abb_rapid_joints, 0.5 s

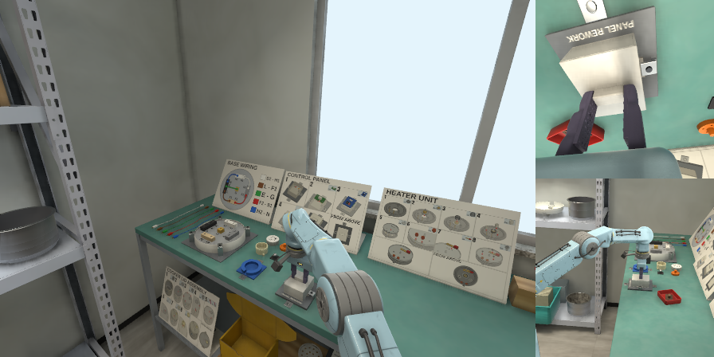R joints -21 60 1 40 -29 95 15, 713 252 909, 1 0 -100, 38 92 0, 31. Torso joints 441. Base. Camera 32 204 1473, 93 20 -31, 21 -98 0
MoveAbsJ [-21.0,60.2,0.7,39.9,-29.4,94.7,15.4], vmax, fine, tool0;
g_MoveTo 30.9;
Set_torso [441.2];
Set_base [0.0,0.0,0.0];

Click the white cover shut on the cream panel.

MoveAbsJ [-21.0,60.5,0.6,39.4,-29.7,95.7,14.9], vmax, fine, tool0;
g_MoveTo 51.7;
